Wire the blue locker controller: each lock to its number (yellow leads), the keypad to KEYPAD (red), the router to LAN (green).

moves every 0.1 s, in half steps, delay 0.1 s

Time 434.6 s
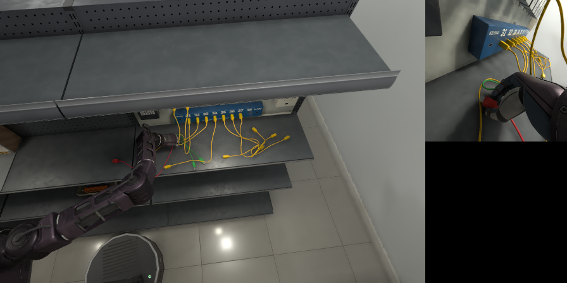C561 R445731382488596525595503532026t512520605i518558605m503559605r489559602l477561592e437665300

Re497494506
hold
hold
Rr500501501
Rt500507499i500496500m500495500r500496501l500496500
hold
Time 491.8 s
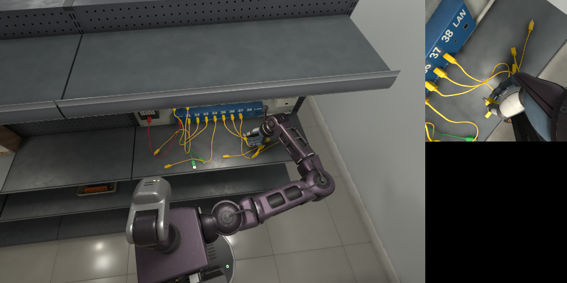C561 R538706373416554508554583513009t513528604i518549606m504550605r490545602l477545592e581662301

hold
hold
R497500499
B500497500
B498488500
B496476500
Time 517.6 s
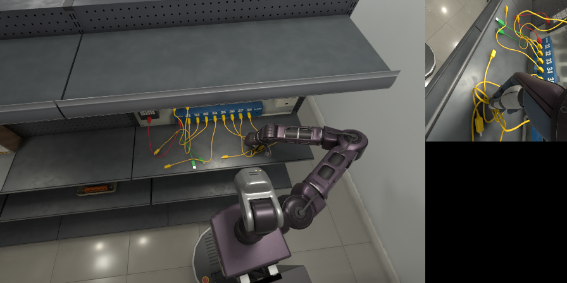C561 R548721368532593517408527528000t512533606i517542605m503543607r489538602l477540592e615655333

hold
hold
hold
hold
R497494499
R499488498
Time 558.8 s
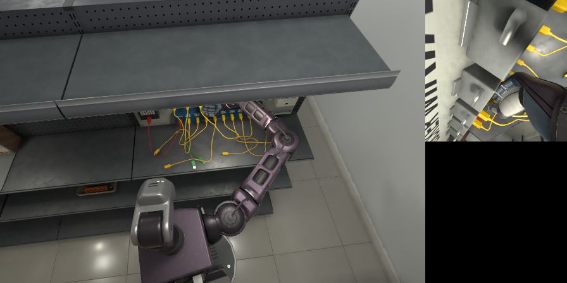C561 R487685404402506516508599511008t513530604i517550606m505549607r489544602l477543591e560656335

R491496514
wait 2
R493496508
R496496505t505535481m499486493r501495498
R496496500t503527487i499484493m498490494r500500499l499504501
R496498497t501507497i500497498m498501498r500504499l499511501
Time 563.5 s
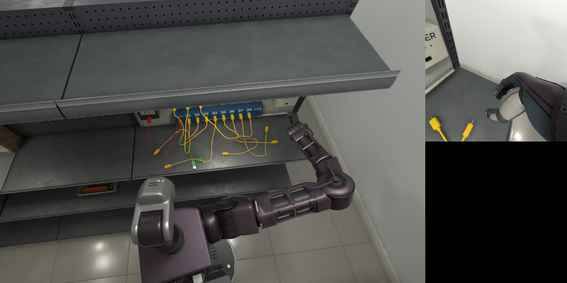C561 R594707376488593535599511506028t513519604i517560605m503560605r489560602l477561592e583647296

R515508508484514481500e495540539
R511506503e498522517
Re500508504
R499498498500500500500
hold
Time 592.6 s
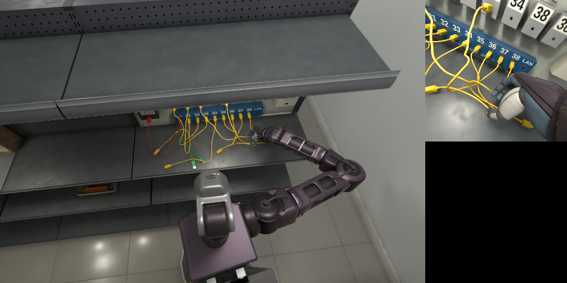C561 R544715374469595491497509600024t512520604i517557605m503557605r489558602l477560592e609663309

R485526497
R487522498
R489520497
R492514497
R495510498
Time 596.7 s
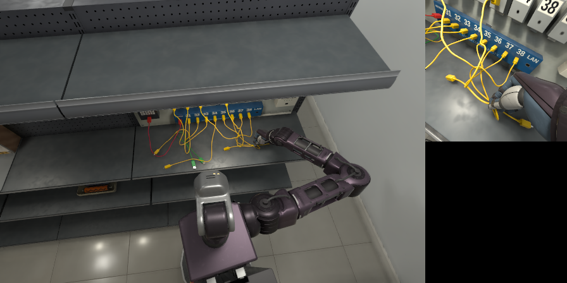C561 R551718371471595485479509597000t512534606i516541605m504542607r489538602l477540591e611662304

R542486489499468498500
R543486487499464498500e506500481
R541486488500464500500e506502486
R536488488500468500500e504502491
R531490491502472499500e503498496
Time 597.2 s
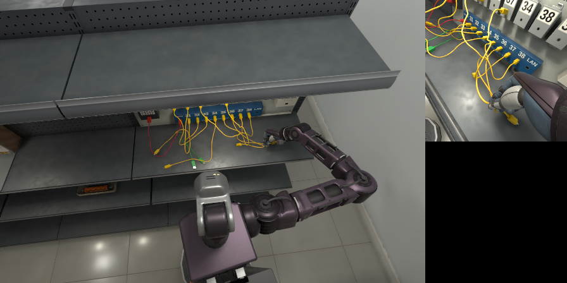C561 R562715369477595478453509588000t512534606i516541605m504542607r489538602l477540591e612660299

R522494491500478500500e502500499
R517494493500484500500e500500500
Re500500500
R502498499499496498500
R497500499
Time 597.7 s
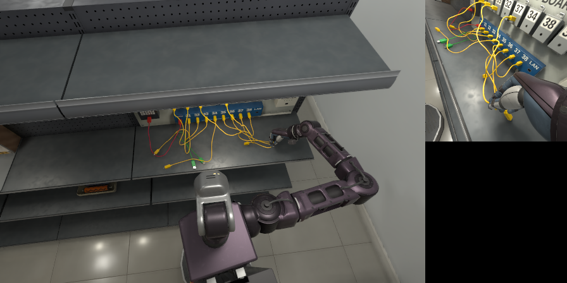C561 R569713367480595475439508578000t512534606i516541605m504542607r489538602l477540591e612660299

R497500499
hold
hold
hold
hold
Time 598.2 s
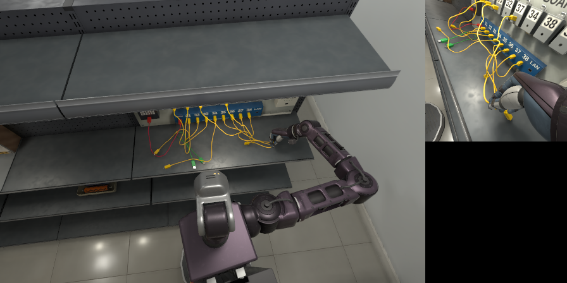C561 R569713367481595474438509578000t512534606i516541605m504542607r489538602l477540591e612660299

R498500501
hold
hold
hold
R496496500503500501500
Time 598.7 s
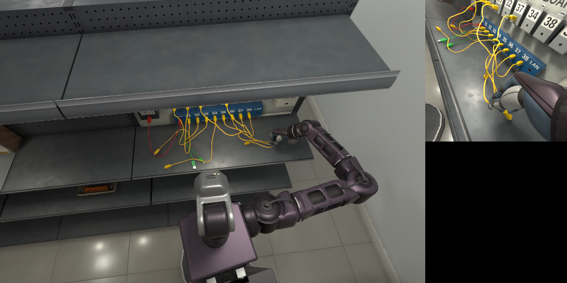C561 R569713367481595474438509578000t512534606i516541605m504542607r489538602l477540591e612660299

R491490500504500503500
R488482502506502503500
R483476502506502503500
R478468505507502505500
R474464507508502507500
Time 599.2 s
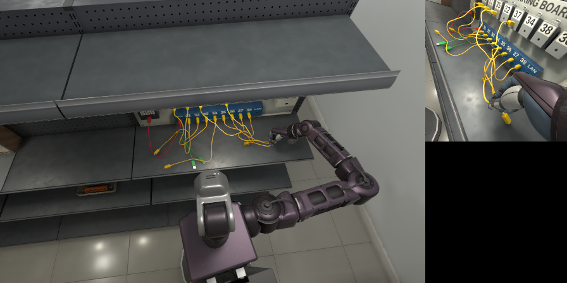C561 R566709368479595478439504579000t512534606i516541605m504542607r489538602l477540591e613660298

R470464507511504508500
R468464508511504508500
R466466509511502508500
R464468510508502507500
R463472510508502507500
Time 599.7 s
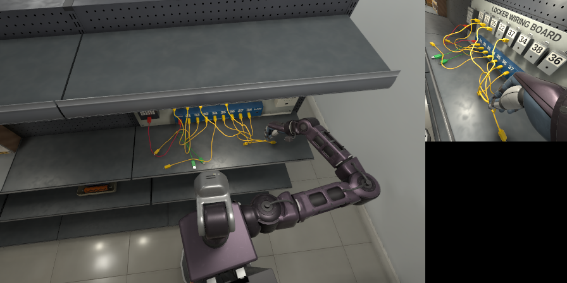C561 R559701370472595487441493580000t512534606i516541605m504542607r489538602l477540591e613660298

R462472513510504506500
R460474514510502506500
R459472512507502505500
R461474511507502505500
R463472510508502507500
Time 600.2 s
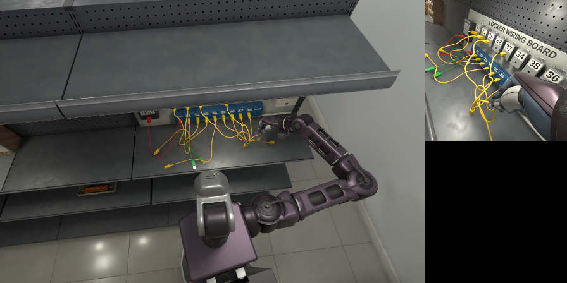C561 R550695373467594494443485581000t512534606i516541605m504542607r489538602l477540591e612660301

R467470510508502507500
R471466509508502507500
R477462508508502507500
R482458505508502507500
R486456503509504509500
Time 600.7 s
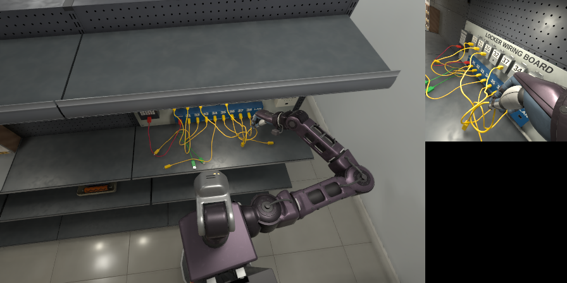C561 R542685376461592501446476580000t512534606i516541605m504542607r489538602l477540591e611660304

R488454499509502509500
R490458498506502508500
R493464499505502506500
R496472500505502506500
R496480500
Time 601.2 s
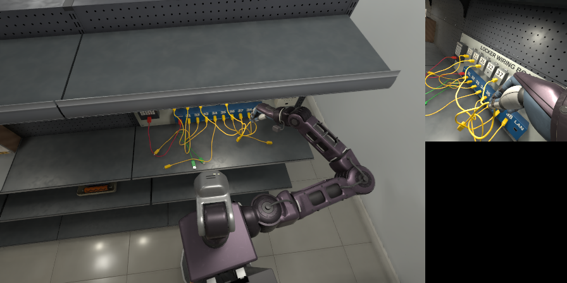C561 R540676377456589508449468580000t511534606i516541605m504542607r489538602l477540591e611659304

R497488499
hold
R497498499
hold
hold
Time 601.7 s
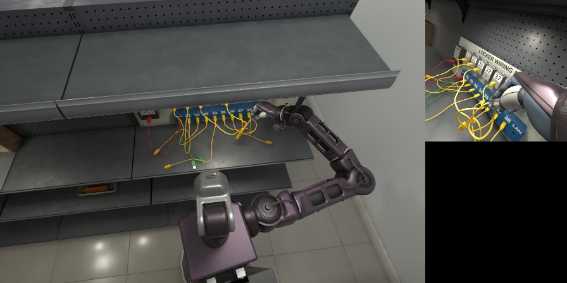C561 R540673377454588509450466580000t511534606i516541605m504542607r489538602l477540591e611659303

hold
hold
R492500497
R485502497
R476504497499500498500
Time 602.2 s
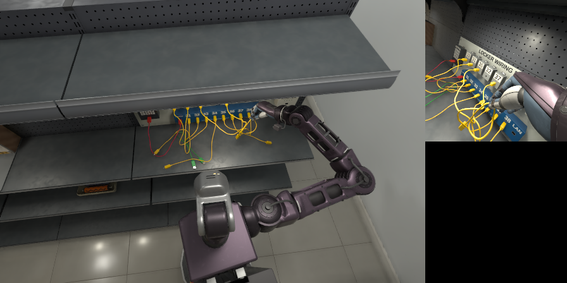C561 R540673377454588509450466580000t511534606i516541605m504542607r489538602l477540591e611659303

R471506497497500499500
R463510494496498497500
R456512494495498498500
R453512493495500498500
R454514490496500497500
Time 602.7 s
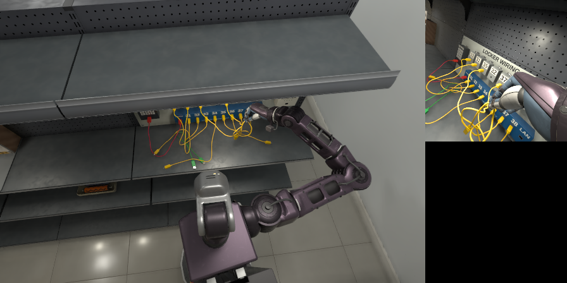C561 R532676376455589506449469580000t511534606i516541605m504542607r489538602l477540591e609660309

R456516489495500496500
R457516486494502497500
R459518485494502497500
R460520485495504498500
R461522482495504496500
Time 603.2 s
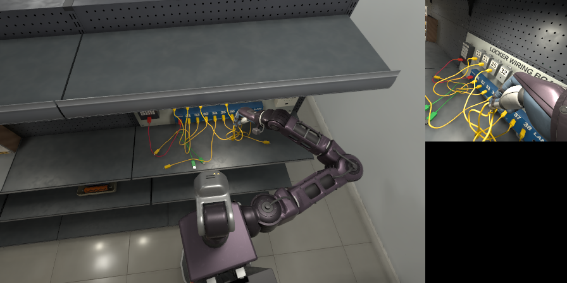C561 R523679373458591503449474582000t511534606i516541605m504542607r489538602l477540591e606661315

R463522481494504497500
R464522478494504497500
R464524478495504498500
R469522480496504497500e490496519
R473518483496504497500e491494518
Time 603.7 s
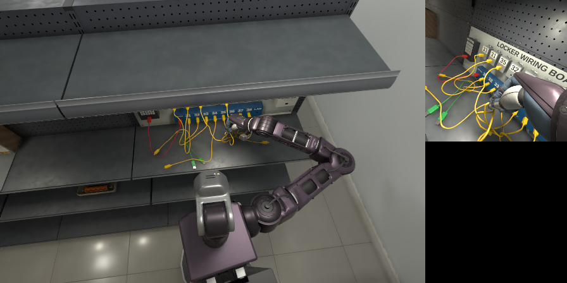C561 R514685368460592500451479585000t511534606i516541605m504542607r489538602l477540591e603662320

R479512486496504497500e491496514
R484510490e494502510
hold
hold
hold
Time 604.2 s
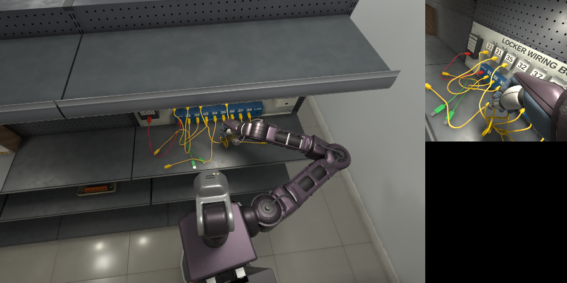C561 R509689365462592499453482586000t511534606i516541605m504542607r489538602l477540591e601662324

R505500497499502498500
R512502498
R521504498499504498500
R530504498499506498500
R541506497498506496500
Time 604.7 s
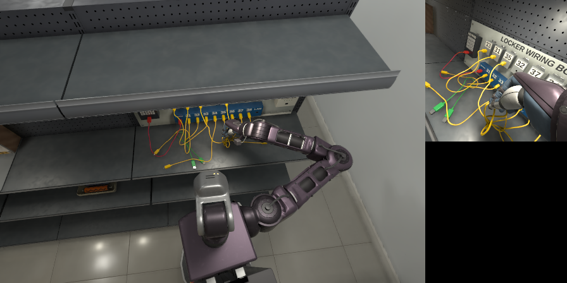C561 R512689365462593499454483587000t511534606i516541605m504542607r489538602l477540591e602662322

R548508497498508496500
R553512497498510496500
R552514496498510496500
R549518495497510495500
R547520496499512494500
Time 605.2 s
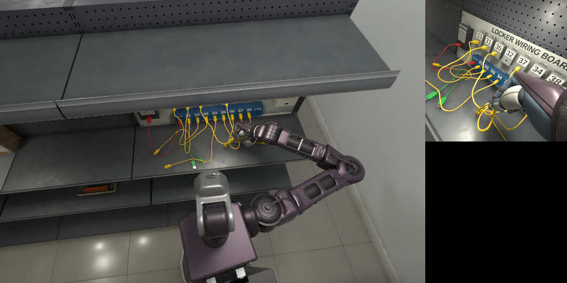C561 R525692365465593500461485591000t512534606i516541605m504543607r489538602l477540591e608661311

R546524494496514493500
R545528492496516493500
R543532491496518493500
R541536492496518493500
R538538491495520494500
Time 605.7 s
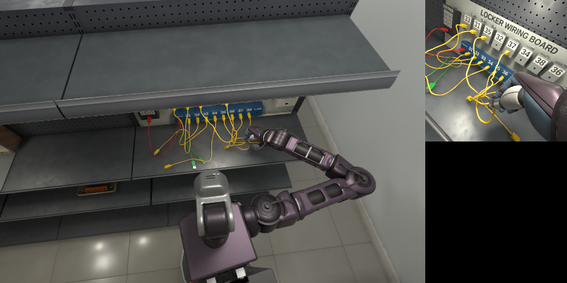C561 R538699363470595502473490596000t512534606i516541605m504543607r489538602l477540591e612660299

R536542490493522495500
R530542493493522495500
R528544492493520495500
R524548494493522495500
R520550494493522495500
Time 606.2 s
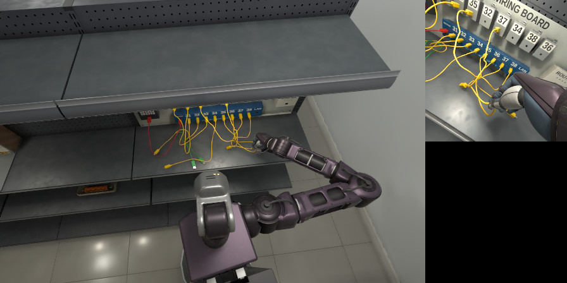C561 R547709362474597501489496599000t512534606i516541605m504543607r489538602l477540591e613659296

R516552496491522496500
R513552495491522496500
R510548497491520496500
R508542498494518497500
R504532498495514498500
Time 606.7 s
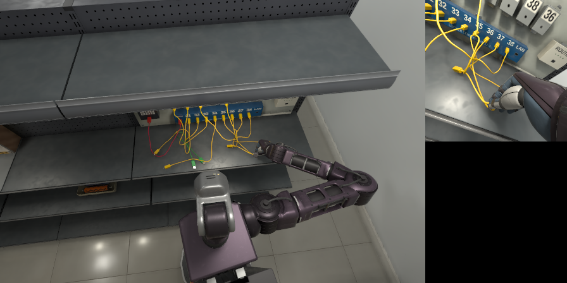C561 R551722361478597499508503600000t512534606i516541605m504543607r489538602l477540591e612661299

R502522499496510497500t503521492
Rt502514495i501496498m499497497r500504501l499504501
R499504498t501499498i502507500m499507498r499513501l498510501
Rt501490499i501516502m499513500r499519501l499518501
Rt500487499i500516500m500514499r500512500l500514500
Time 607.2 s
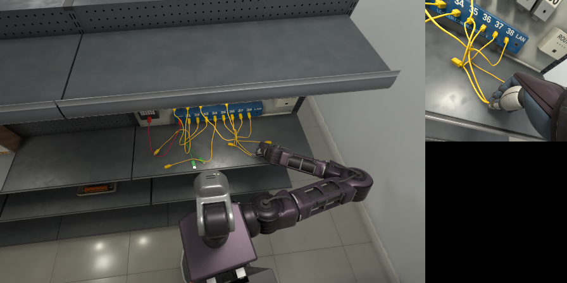C561 R553727360479598498515505599000t512534605i518543605m503546606r489546603l476546592e612662301

Ri500512500m500509499r501508499l501508499
Rt500494500i500504499l501503499
Rt500499500
Ri500499500
Rm500499500
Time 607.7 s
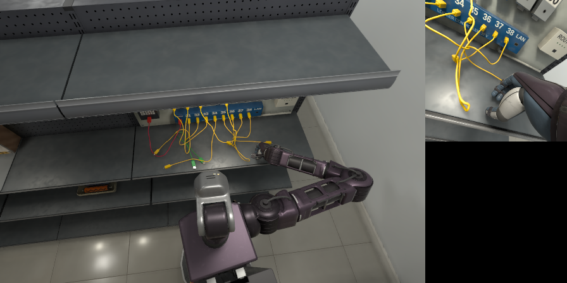C561 R553727360479598498515505599023t513522605i518558605m503557605r489557602l477558592e612662301

hold
hold
hold
hold
hold
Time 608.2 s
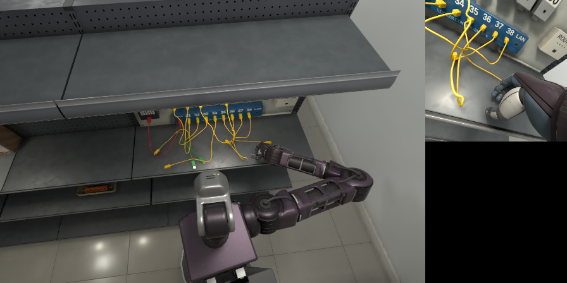C561 R553727360479598498515505599022t513522605i518557605m503556605r489557602l477558592e612662301

R498494501
R496490500
R494482501
R493478499
R489472501
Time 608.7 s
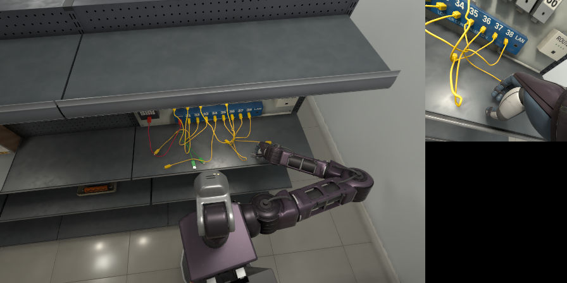C561 R552725360479598498515505599022t513522605i518557605m503556605r489557602l477558592e612662301

R486468503
R480468506501502502500
R479470507504504503500
R474472507506504503500
R472474508506504503500
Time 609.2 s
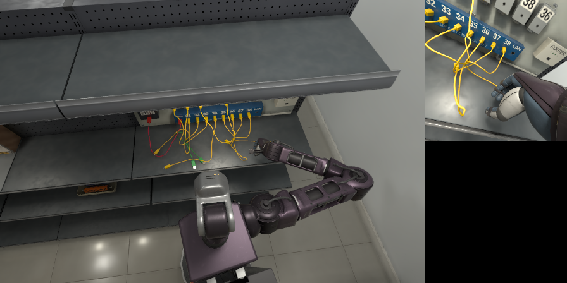C561 R549718362478598499517505599022t513522605i518557605m503556605r489557602l477558592e611662303

R471478509505504504500
R475482508505504504500
R480488506504504503500
R484490504
hold
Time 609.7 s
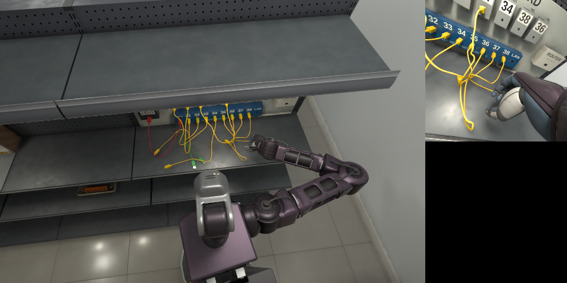C561 R543713364475597504520501598022t513522605i518557605m503556605r489557602l477558592e610663307

hold
hold
R506494499
R520488499500502500500
R544482502499508498500
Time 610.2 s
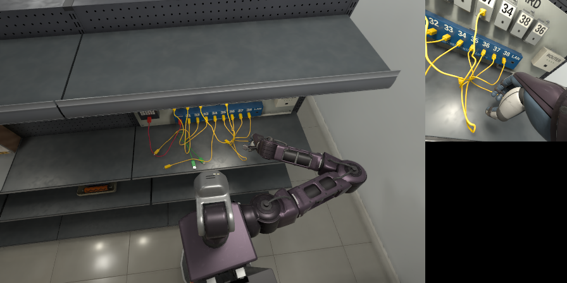C561 R543711364475597505520501598022t513522605i518557605m503556605r489557602l477558592e610662306

R569480502497514495500
R590478505496520493500e518488439
R601480504495524491500e515492438
R607484505494526489500e512494442
R607486507494526489500e508492451
